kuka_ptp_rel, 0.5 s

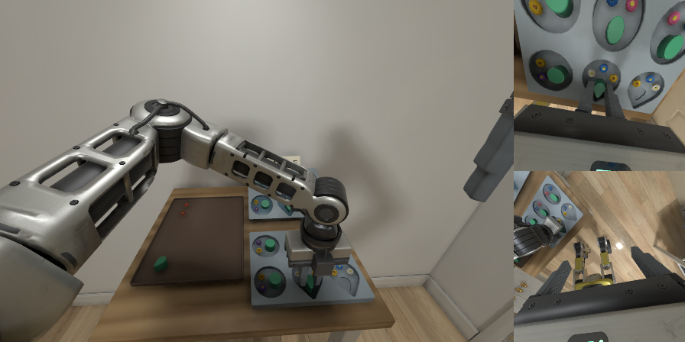R joints 140 37 -102 102 -47 101 -115, 343 -138 334, 0 0 -100, 0 -100 0, 110. L joints 102 22 -112 106 96 -70 111, 393 49 30, 0 0 -100, 50 -87 1, 20. Torso joints 331. Base. Camera 121 40 431, 78 39 -49, 44 -90 0

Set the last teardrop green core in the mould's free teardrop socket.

L: PTP_REL {A1 0.11, A2 -0.13, A3 0.13, A4 -0.15, A5 0.24, A6 -0.31, A7 0.22}
L: GRIP(31.8)
